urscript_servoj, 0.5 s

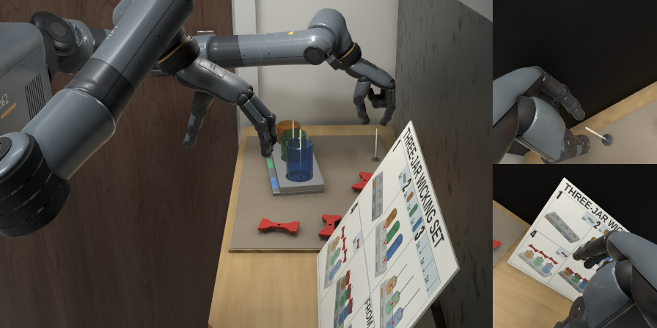R joints 78 63 -43 117 -109 98 -115, 480 -74 284, 0 0 -100, 100 0 0, 96, tips 17 -13 122, 29 106 123, 6 107 125, -18 107 121. L joints 43 59 -29 76 52 -65 27, 709 437 108, -1 -1 -100, -99 -17 1, 9, tips 17 -28 123, 25 -64 125, 6 -44 75, -13 -41 67. Torso joints 630. Base. Camera 664 -1103 753, -14 89 -44, 99 13 -4
servoj([1.3527, 1.1071, -0.7513, 2.0476, -1.9073, 1.7027, -2.0113]) # right
rq_move(0) # right
set_thumb([0.017, -0.013, 0.122]) # right
set_index([0.029, 0.106, 0.123]) # right
set_middle([0.006, 0.107, 0.125]) # right
set_ring([-0.018, 0.107, 0.121]) # right
servoj([0.7436, 1.0264, -0.5119, 1.3322, 0.9105, -1.1327, 0.4740]) # left
rq_move(230) # left
set_thumb([0.017, -0.028, 0.123]) # left
set_index([0.025, -0.064, 0.125]) # left
set_middle([0.006, -0.044, 0.075]) # left
set_ring([-0.013, -0.041, 0.067]) # left
set_torso([0.630])
set_base([0.000, 0.000, 0.0000])

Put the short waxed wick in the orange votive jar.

servoj([0.7593, 1.0059, -0.5242, 1.2940, 0.8972, -1.1116, 0.4642]) # left
set_thumb([0.016, -0.028, 0.123]) # left
set_middle([0.006, -0.044, 0.074]) # left
set_ring([-0.013, -0.041, 0.066]) # left
set_base([0.000, 0.000, 0.0001])
